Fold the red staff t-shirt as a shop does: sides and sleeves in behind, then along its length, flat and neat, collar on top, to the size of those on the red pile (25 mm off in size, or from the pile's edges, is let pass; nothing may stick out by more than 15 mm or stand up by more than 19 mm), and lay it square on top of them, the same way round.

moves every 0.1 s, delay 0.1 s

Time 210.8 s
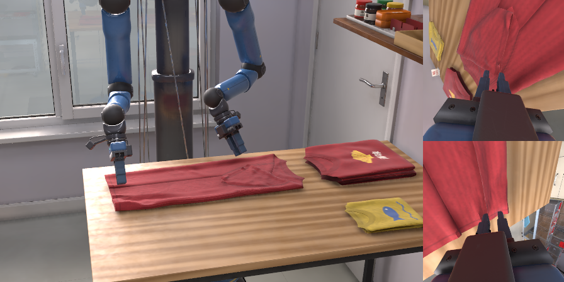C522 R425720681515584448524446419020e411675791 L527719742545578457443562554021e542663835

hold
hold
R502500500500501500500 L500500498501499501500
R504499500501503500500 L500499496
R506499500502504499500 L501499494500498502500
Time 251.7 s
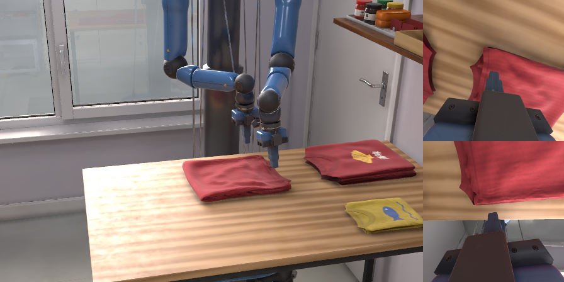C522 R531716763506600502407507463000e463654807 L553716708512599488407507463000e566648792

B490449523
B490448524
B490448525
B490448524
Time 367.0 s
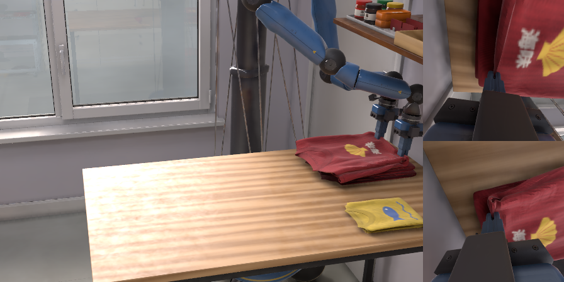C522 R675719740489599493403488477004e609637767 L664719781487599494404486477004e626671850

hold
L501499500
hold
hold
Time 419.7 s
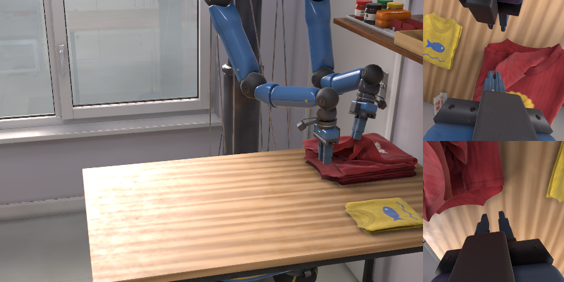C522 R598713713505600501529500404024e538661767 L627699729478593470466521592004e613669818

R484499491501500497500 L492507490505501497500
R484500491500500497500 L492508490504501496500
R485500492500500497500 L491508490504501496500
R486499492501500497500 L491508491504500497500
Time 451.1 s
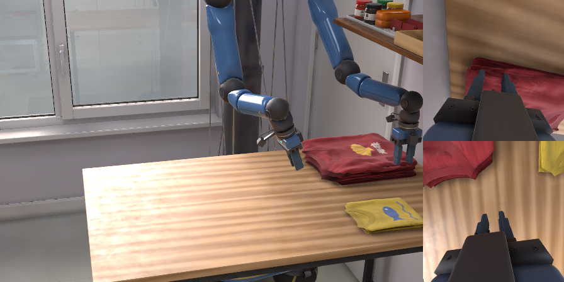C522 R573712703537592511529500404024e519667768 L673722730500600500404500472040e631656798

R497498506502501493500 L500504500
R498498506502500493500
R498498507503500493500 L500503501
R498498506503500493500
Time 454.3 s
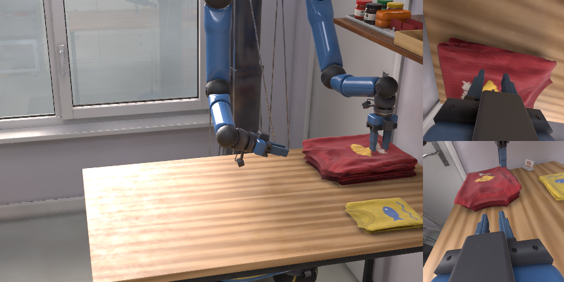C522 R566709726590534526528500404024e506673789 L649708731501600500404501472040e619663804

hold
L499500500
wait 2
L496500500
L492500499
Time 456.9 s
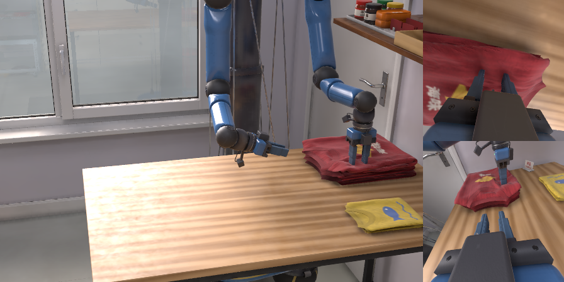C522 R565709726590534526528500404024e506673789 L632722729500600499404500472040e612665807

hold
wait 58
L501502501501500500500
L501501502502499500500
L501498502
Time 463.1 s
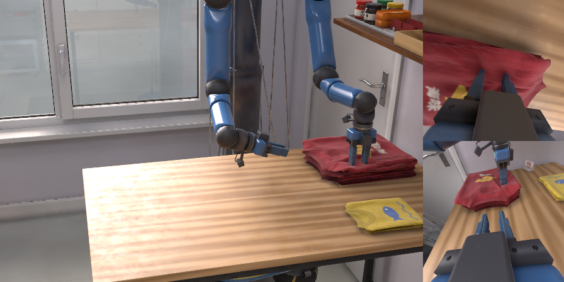C522 R565709726590534526528500404024e506673789 L632722730500600500404500472040e613665807

L500495501
L500491500
L500487500
L501484501
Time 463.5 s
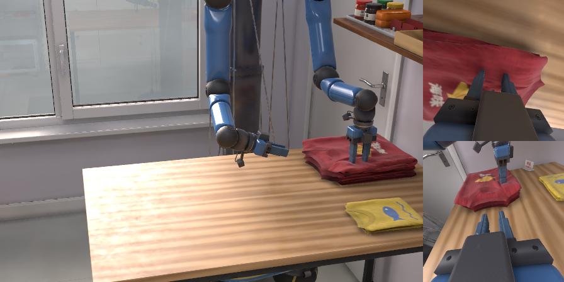C522 R566709726590534526528500404024e506673789 L632719730500600501404500471040e613665807

L501482502
L501482504
L501482505
L502485506
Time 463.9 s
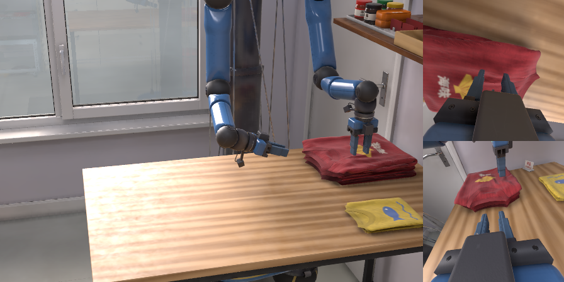C522 R566709726590534526528500404024e506673789 L633711731500600501404500472040e613665807

L502488506
L501492504
L501496503
hold
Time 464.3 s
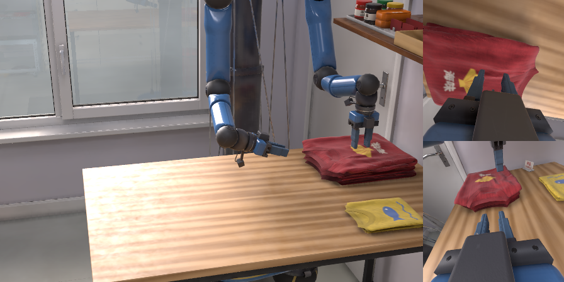C522 R566709726590534526528500404024e506673789 L634707733500600501404500472040e613666808

hold
L500499500
L500499500
L500500500500500500492
L499500502
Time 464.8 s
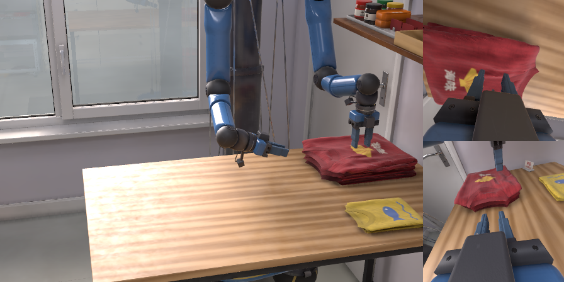C522 R566709726590534526528500404024e506673789 L634706733500600501404500472040e613666808

L497500504499500499500
L494500507
L492499510
L489500513499500500500
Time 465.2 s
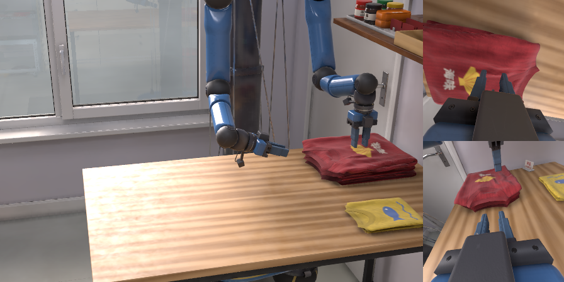C522 R566709726590534526528500404024e506673789 L633707735501600500404501472032e612667810

L487501516
L485501519499500500500
L484501520498500500500
L484502520498500499500
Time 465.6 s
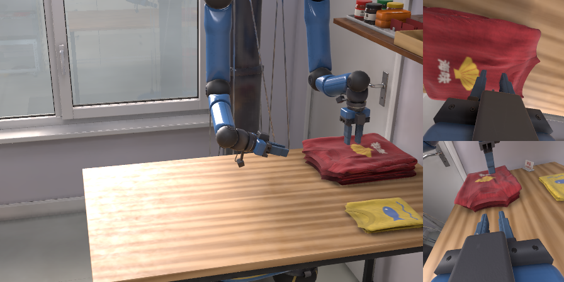C522 R566709726590534526528500404024e506673789 L627707742501600498404500472032e609670818

L485502519
L484502519499501500500
L484502519498500500500
L484502520
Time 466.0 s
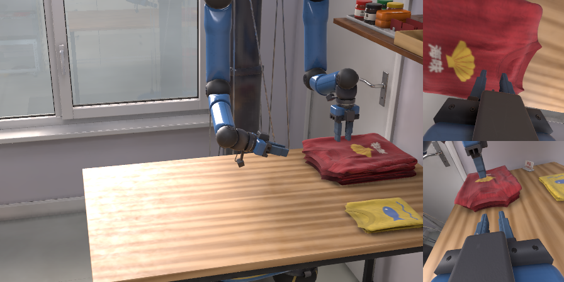C522 R566709726590534526528500404024e506673789 L620708751502600496404500472032e606672828

L484502521
L483503521500501500500
L483503521
L483503521499500500500
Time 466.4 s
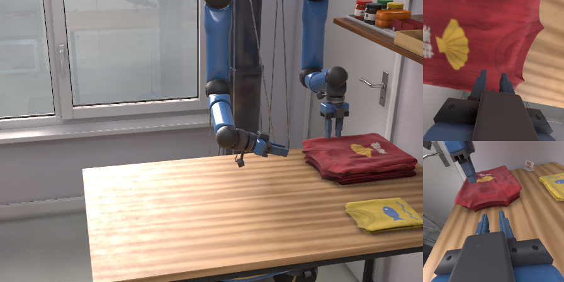C522 R566709726590534526528500404024e506673789 L613709760502600494404500472032e604673839

L484503520
L484504519
L485505519
L487506517500500500500
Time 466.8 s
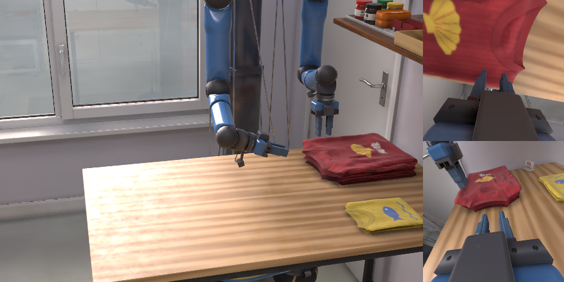C522 R566709726590534526528500404024e506673789 L606710769502600493404500472032e603673850

L489506513
L491509510
L494510507
L497508504
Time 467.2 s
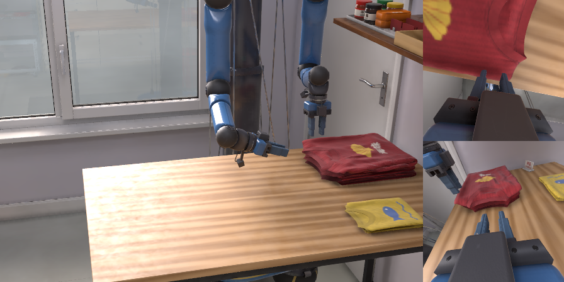C522 R566709726590534526528500404024e506673789 L601713775503600493404501472032e604672857

L498506502
L499505501
L500506501
L500507500
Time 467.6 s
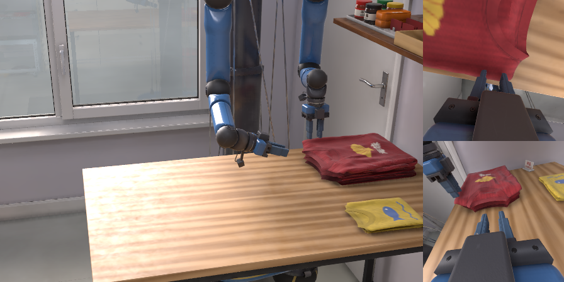C522 R566709726590534526528500404024e506673789 L600717776502600493404500472032e604672859

L500508500
L500508500
L500507500
L500506500
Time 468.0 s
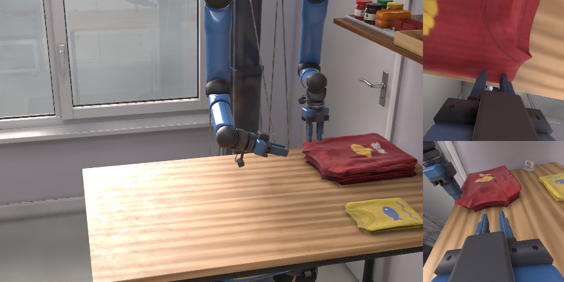C522 R566709726590534526528500404024e506673789 L600720776502600493404500472032e604672859

L500504500
L500503499
hold
L501501498
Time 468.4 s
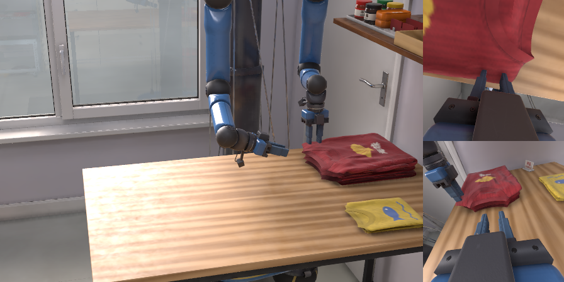C522 R566709726590534526528500404024e506673789 L600722776502600493404500472032e604672859

L501501497
L501501497
L501500497
L501500497
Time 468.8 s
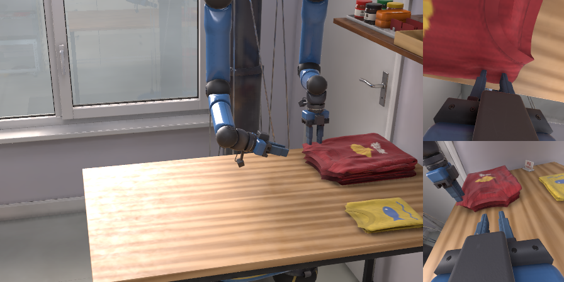C522 R566709726590534526528500404024e506673789 L600722776502600493404500472032e604672859

L501501497
L501501497
L501501496
hold
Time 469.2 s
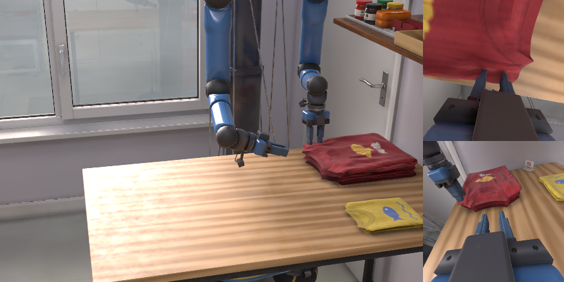C522 R566709726590534526528500404024e506673789 L600722775502600494404500472032e604672858

L501500498
hold
hold
hold
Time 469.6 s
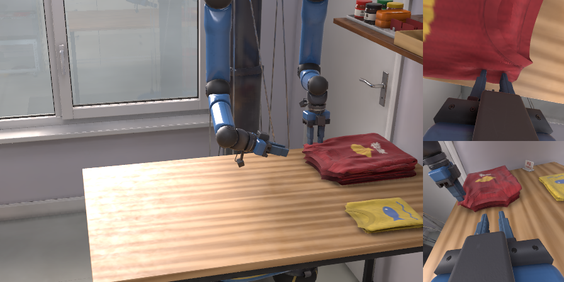C522 R566709726590534526528500404024e506673789 L601722774502600493404500472032e604672857

L500502498
hold
L500502498
L500502497499500501500
hold
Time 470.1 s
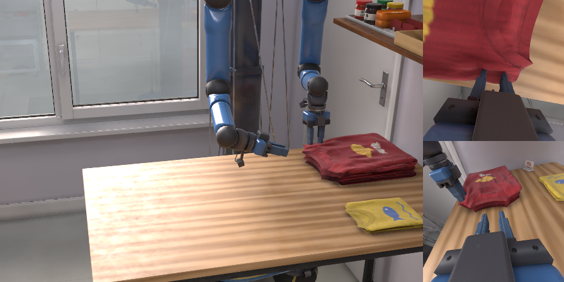C522 R566709726590534526528500404024e506673789 L601722773502600493404500472032e604673856

hold
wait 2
L501500498
L501498498
L500496499
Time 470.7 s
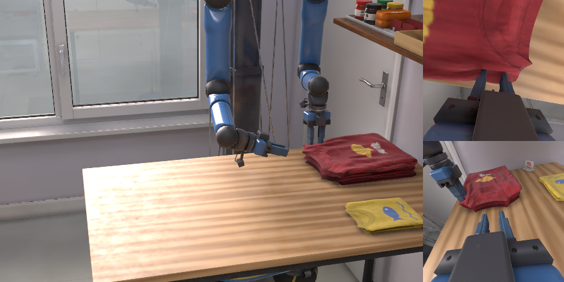C522 R566709726590534526528500404024e506673789 L601722773502600493404499472032e604673856

L500494499
L500491499
L500489500
L500486500
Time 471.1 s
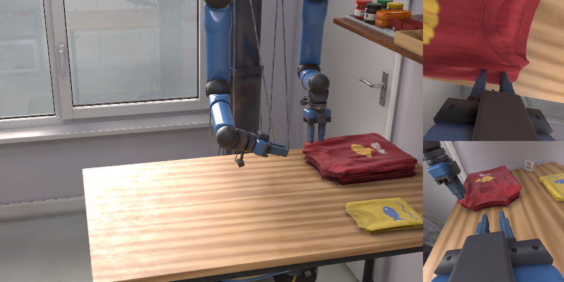C522 R566709726590534526528500404024e506673789 L601719772501600493404499472032e604673856

L500483499
L500483499
L500484500
L500486501
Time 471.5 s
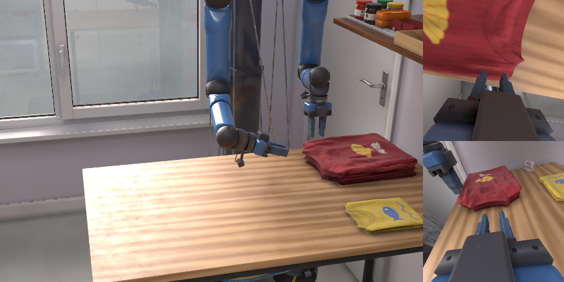C522 R566709726590534526528500404024e506673789 L601712772501600493404499472032e604673854

L500488501
L500492500
L500496500
L500498500
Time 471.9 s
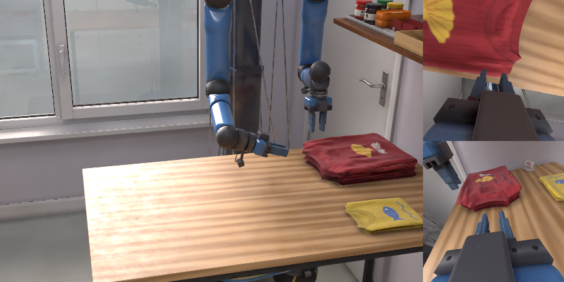C522 R566709726590534526528500404024e506673789 L601707772502600493404499472032e604673853

hold
hold
R498499500500500501500 L500498499
R495499498499501502507 L499496499499500499506
R492498496499502503500 L498493498497500498500
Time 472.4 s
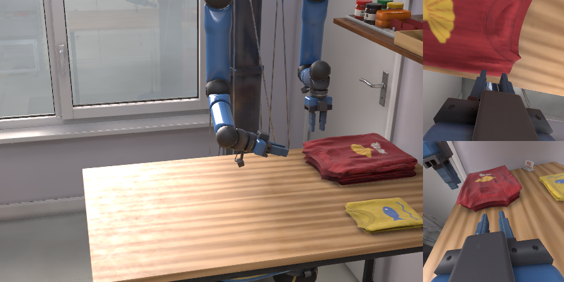C522 R565709726590534526528500404024e505673789 L601707772501600493404499472032e603673852

R489497494498503505515 L497490497495500498513
R485496492497503507500 L496487495494499498500
R482495491497504507508 L495485494493499498512
R481495490497504507500 L494484493492500498500
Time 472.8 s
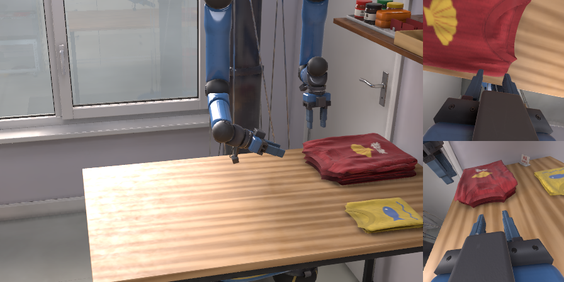C522 R561708724589540522524499403039e505673790 L600703771504599487404500472045e604673853

R481495490496504508508 L493484493492500498507
R481495489496504508500 L493485492493500497500
R481495489496505508508 L493486492493500497507
R481494489496505509500 L491485491493500498500
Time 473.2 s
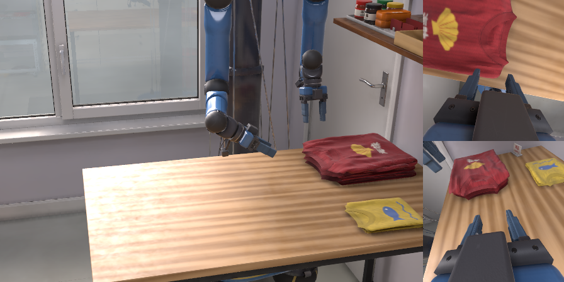C522 R552705719584553513518496402055e504673791 L597696767508596475404501471060e605673853

R481495489496505509507 L491485491494500498507
R480495488496505509500 L491485491494500498500
R480494488496505509508 L489486490494500498507
R480494488495505509500 L488486489494500498500
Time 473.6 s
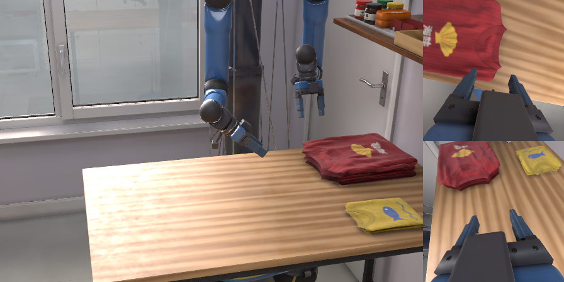C522 R543703714576564503511492401070e504673791 L593689763511593465404501471074e605673851

R480494488495505509508 L488486489493500498507
R480494487496505509500 L487486488493500499500
R480494487496505509506 L486487488494501499505
R483495489496504508500 L488489489495500498500
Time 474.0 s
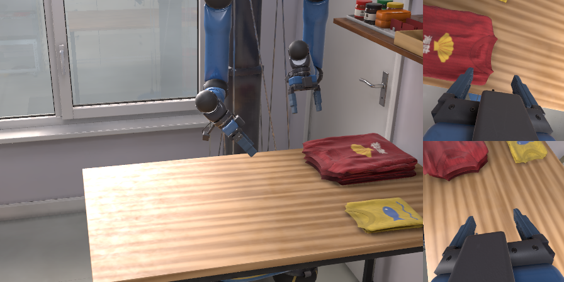C522 R535701709568573494505487401086e503673790 L588684759514589457404501471088e605673847

R486496491497504507500 L490491491496500498500
R490497494498503505500 L492493494497500499500
R494498496499501503500 L495496496498500500500
R497499498499500501500
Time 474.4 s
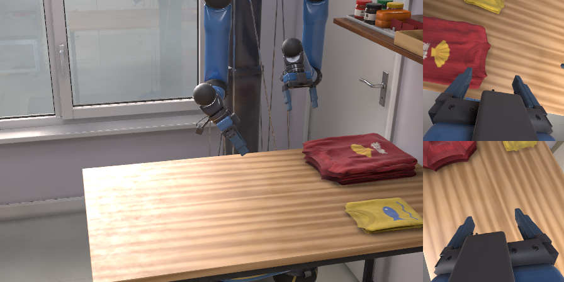C522 R527699705558580486500482402092e503673789 L582679754516585450404501471093e603673843

hold
hold
hold
hold
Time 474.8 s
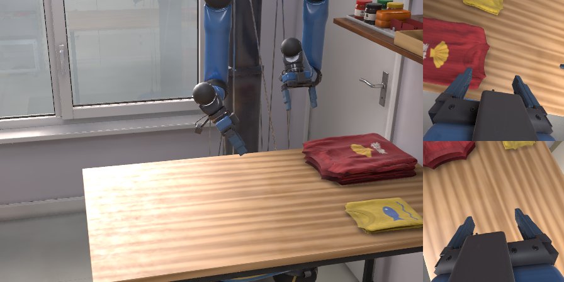C522 R526698704557581485500482402092e503673789 L582679754515585450404500471093e603673843

hold
hold
hold
hold
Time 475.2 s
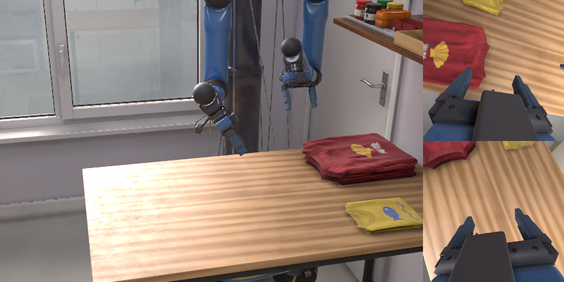C522 R526698704557581485500482402092e503673789 L582679754515585450404500471093e603673843

hold
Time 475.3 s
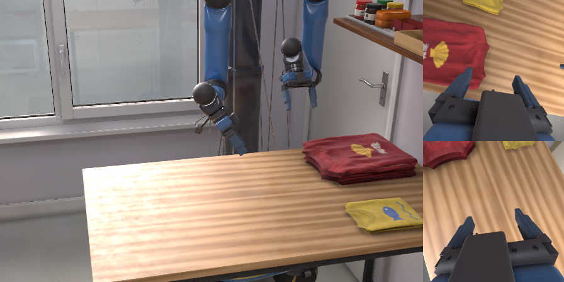C522 R526698704557581485500482402092e503673789 L582679754515585450404500471093e603673843

L500499500
done
